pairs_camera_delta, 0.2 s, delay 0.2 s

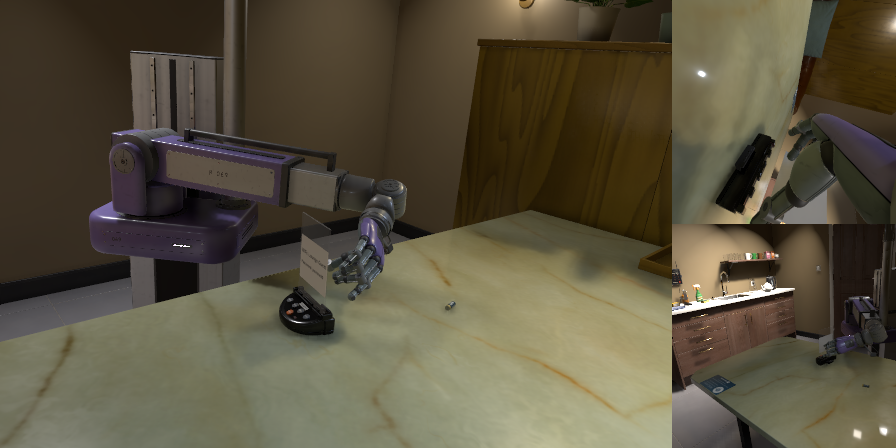R -2 102 902, -82 53 -22, 43 29 -86, 90, tips 15 -18 120, 17 110 116, 6 65 113, -12 75 116, -28 89 102. Camera 443, 7 -95 -31

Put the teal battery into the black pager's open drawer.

rotation rx=+0.1 ry=+0.0 rz=-0.1 grip=-25 thumb thumb_x=+0 thumb_y=+8 thumb_z=+2 index index_x=-2 index_y=-6 index_z=+3 middle middle_x=+1 middle_y=-29 middle_z=-25 ring ring_x=+3 ring_y=-43 ring_z=-33 little little_x=+9 little_y=-56 little_z=-28
